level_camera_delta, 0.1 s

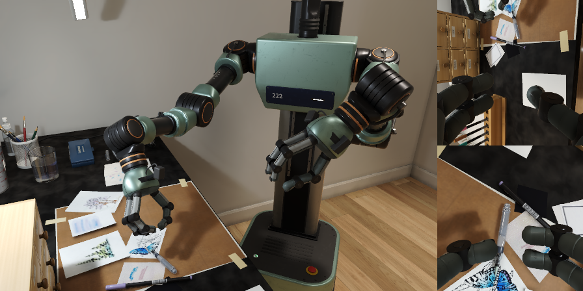R -138 495 635, 34 78 -53, -58 -26 -77, 20, tips 0 -19 129, 12 18 131, -12 18 131. L 119 328 582, -71 69 -9, 66 71 24, 32, tips 0 25 146, 12 -24 147, -12 -24 147. Camera 568, 0 41 91, 100 0 0

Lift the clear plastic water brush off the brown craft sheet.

R500521500500500500499t500500500i500500500m500500500 L500522500500500500501t500500500i500500500m500500500
